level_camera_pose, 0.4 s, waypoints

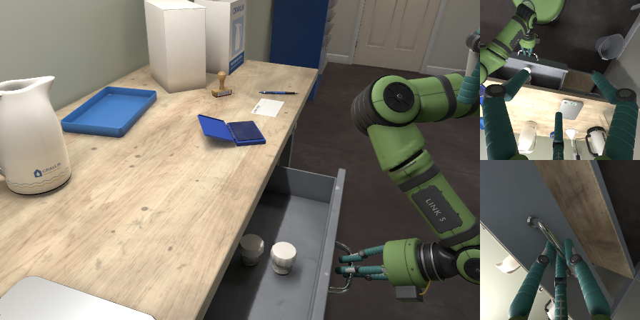R 230 544 494, -71 57 40, 55 81 -18, 19. L 254 112 281, 0 100 0, 39 0 -92, 102. Camera 594, 2 52 85, 100 -4 0
R557636374429557540555581482019 L564528320500600500539500408102

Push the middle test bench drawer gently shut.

R542636379430559540557580482000 L563528320500600500539500408102
